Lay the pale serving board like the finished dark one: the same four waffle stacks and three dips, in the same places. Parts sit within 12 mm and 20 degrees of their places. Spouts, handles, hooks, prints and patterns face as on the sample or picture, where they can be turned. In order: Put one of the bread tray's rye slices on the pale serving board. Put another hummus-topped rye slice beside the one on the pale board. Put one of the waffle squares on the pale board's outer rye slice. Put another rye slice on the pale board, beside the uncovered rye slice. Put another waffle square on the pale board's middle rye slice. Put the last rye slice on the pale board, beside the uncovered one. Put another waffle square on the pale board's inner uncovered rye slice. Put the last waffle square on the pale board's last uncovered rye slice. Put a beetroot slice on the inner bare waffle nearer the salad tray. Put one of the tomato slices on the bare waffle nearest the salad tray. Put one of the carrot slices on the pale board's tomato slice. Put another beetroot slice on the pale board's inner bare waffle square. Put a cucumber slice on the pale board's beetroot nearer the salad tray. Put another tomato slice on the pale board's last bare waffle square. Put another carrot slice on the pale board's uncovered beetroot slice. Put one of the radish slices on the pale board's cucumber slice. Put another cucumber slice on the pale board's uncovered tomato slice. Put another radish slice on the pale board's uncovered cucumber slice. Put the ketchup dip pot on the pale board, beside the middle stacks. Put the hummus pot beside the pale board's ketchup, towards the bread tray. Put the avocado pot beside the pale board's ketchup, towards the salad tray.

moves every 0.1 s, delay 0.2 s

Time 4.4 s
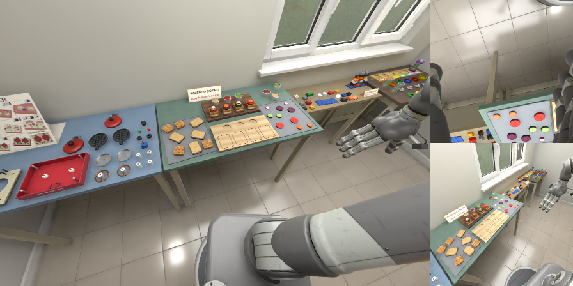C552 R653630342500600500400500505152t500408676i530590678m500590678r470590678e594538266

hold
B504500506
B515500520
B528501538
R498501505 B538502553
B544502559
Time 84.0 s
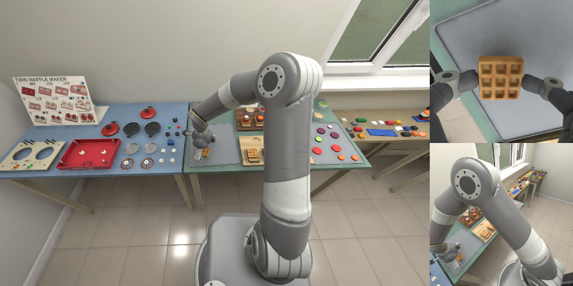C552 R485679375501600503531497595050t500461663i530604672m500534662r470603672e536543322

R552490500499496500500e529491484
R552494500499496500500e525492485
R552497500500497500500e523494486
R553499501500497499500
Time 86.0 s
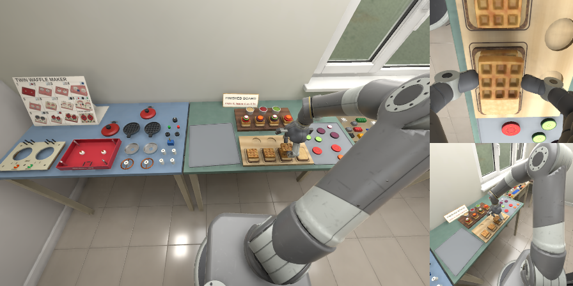C552 R601671375500600502503498600050t500461663i530604672m500534662r470603672e588543296

R534512500500498499500
R520513500
R509511500
R502506501
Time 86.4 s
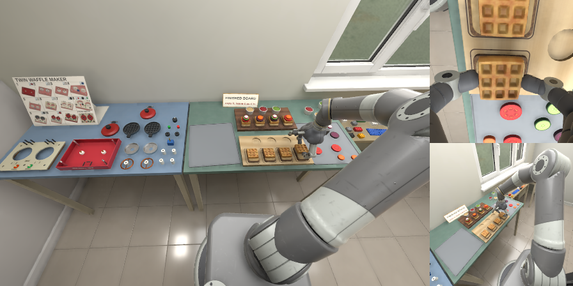C552 R618675375499600502499498600050t500461663i530604672m500534662r470603672e595548296

hold
hold
hold
R500505500
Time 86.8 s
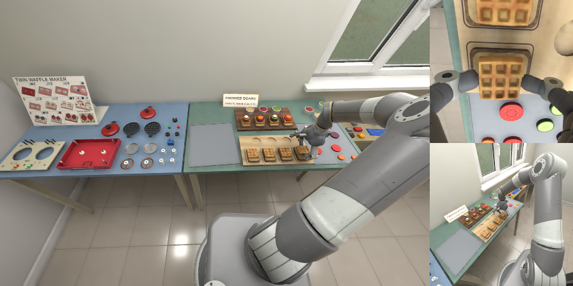C552 R620678375500600502499498600050t500461663i530604672m500534662r470603672e597550297

R500509500m500497499r500501499
R500510500i500501499r500502499
R500507500501499500500i500502499m500498499r500503498
R500504500i500503498r500503498
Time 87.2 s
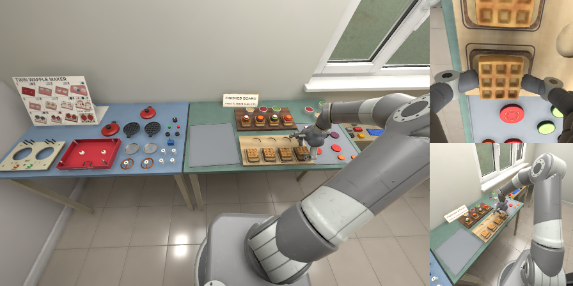C552 R620680375500600502499498600050t500461663i530604672m500534662r470603672e597551298

Ri500503498r500503498
Rt500502499i500503498r500503499
hold
Rm500498499
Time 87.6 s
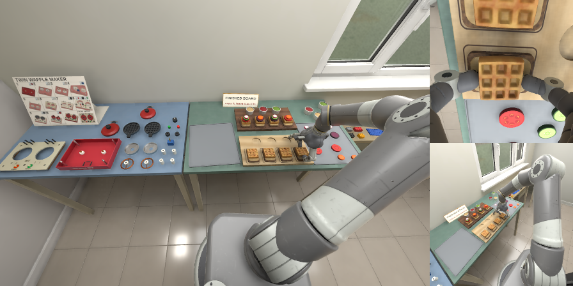C552 R620682375500600503498497600051t500461662i530606670m500535662r470607670e598552298

Rt500501500i500499500m500499500r500499500
Rt500499501i500499501m500501501r500498500
Rt500499502m500501502
Rt500499502
hold
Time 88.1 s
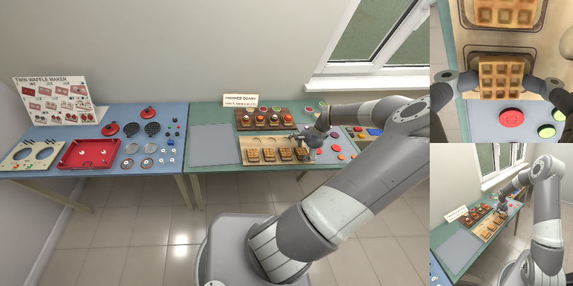C552 R620682375500600503498497600053t500460663i530608669m500536662r470607669e598552298

hold
R500498500t500498503m500503506
R500494500t500493506i500507495m500506509r500507496
R500491500t500495505i500512491m500505509r500513492
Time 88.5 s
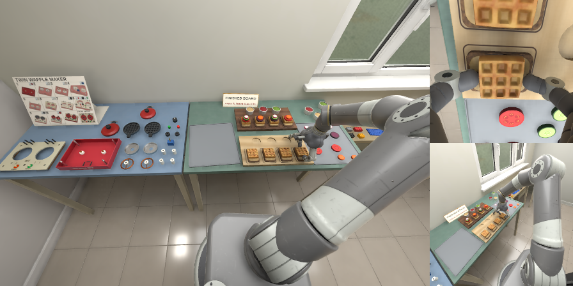C552 R620682375500600503498497600055t500459665i530607670m500538665r470607669e598552298

R500487499t500499502i500514490m500502504r500513491
R500478500i500511492m500499500r500510493
R500467500i500507495r500506495
R499457500r500504497
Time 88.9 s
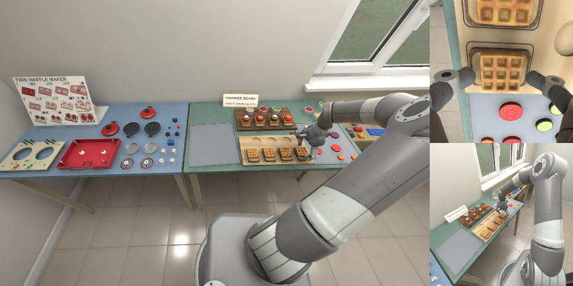C552 R620677375500600503498497600065t500455670i530620661m500543673r470619662e597550297

R499453500t500500499i500501499
R500456500i500502498r500503497e489487488
R500463500r500502498
R501475500
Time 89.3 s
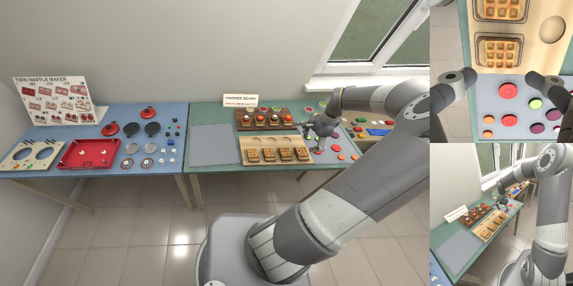C552 R620656375501600503498497600062t500456669i530623659m500542672r470624658e590541290

R500485500r500502498
Rr500503497
R500499500
R500500500
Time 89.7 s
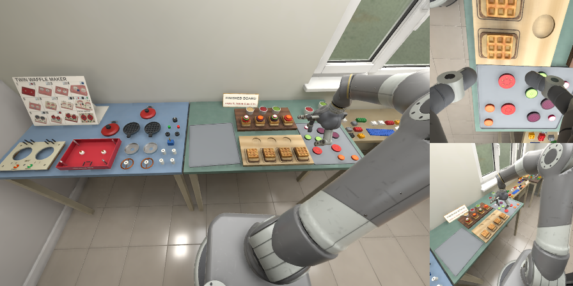C552 R620648375500600503498497600062t500456669i530623659m500542672r470622659e587539289

hold
hold
B500500497
B499500491
B498500484
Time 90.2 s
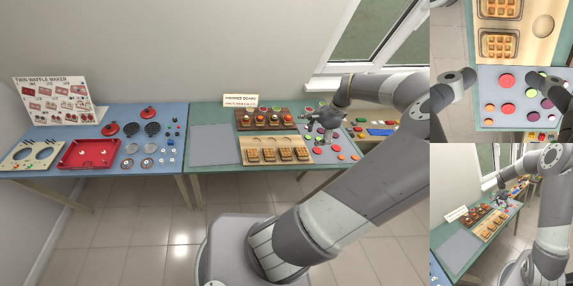C552 R620648375500600503498497600062t500456669i530623659m500542672r470622659e587539289

B498500478
R501500499 B498500472
B497500466
B496500461
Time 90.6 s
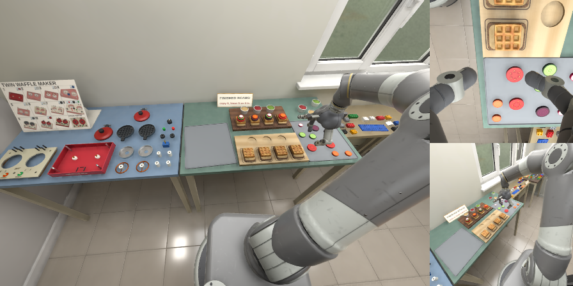C552 R620648375500600503498497600062t500456669i530623659m500542672r470622659e586539289

B496500455
B496500450
B495500445
R501500499 B494500440
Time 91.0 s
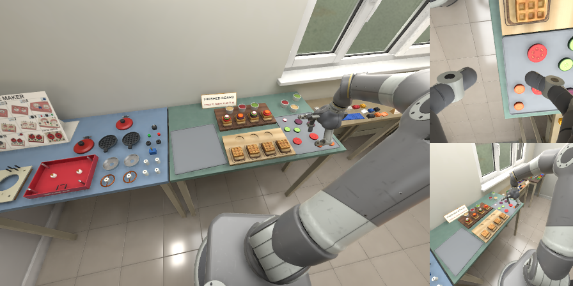C552 R620648375500600503498497600062t500456669i530623659m500542672r470622659e587539289

B494500436
R500500500500501500500 B494500432
B493500428
R500500500 B493500425
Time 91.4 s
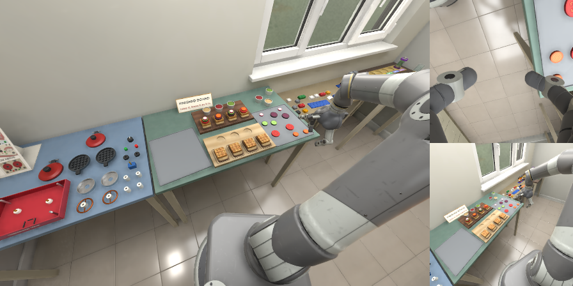C552 R620648375500600503498497600062t500456669i530623659m500542672r470622659e587539289

B493500422
B493501420
R500500500 B492501417
B492501416
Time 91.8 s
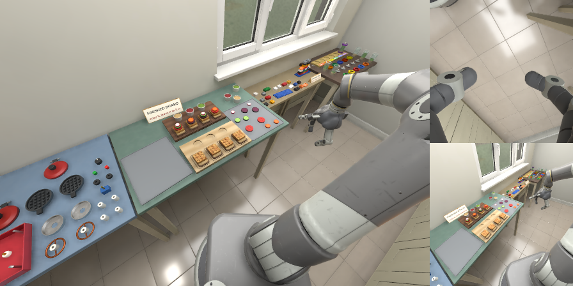C552 R621648375500600503499497600062t500456669i530623659m500542672r470622659e587539289

B492501415
B492501415
B492500415
B492500415
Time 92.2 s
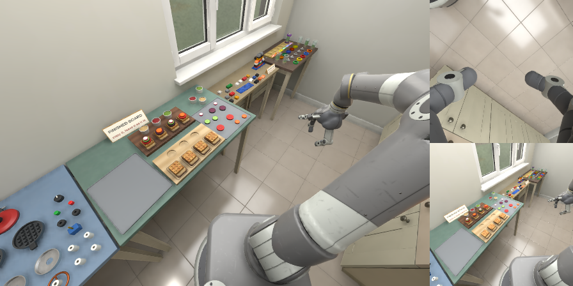C552 R621648375500600503499497600062t500456669i530623659m500542672r470622659e586539291

B492500416
B492500417
B493500419
B493500422
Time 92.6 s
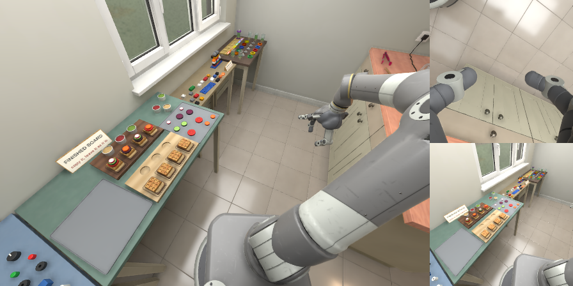C552 R621648375500600503499497600062t500456669i530623659m500542672r470622659e586539291

B493500425
B493500428
B493500431
B494500435
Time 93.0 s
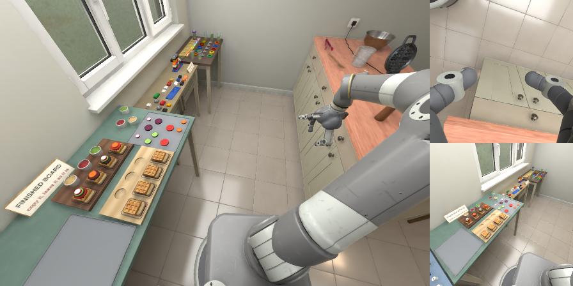C552 R621648375500600503499497600062t500456669i530623659m500542672r470622659e586539290

B494500439
R499500500 B495500445
B495500450
B496500455
